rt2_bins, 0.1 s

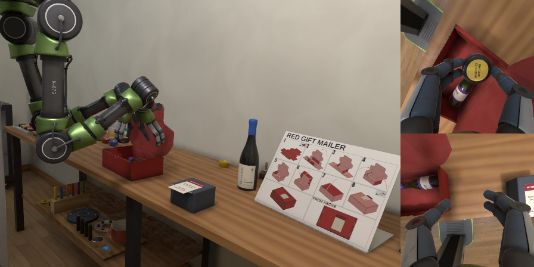R 438 -215 195, 44 1 -90, 3 -100 0, 61, tips 0 -39 145, 12 38 147, -12 39 147. L 458 75 141, -11 18 -98, 85 52 0, 48, tips 0 51 145, 12 -14 147, -12 -15 147. Base. Camera -256 -1222 463, 67 72 -19, 74 -67 7

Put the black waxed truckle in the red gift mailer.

0 128 128 128 128 128 128 133 128 128 128 128 128 128 128 128 128 127 128 125 130 127 130 186 128 128 128 128 128 128 128 128 128 128 128 128
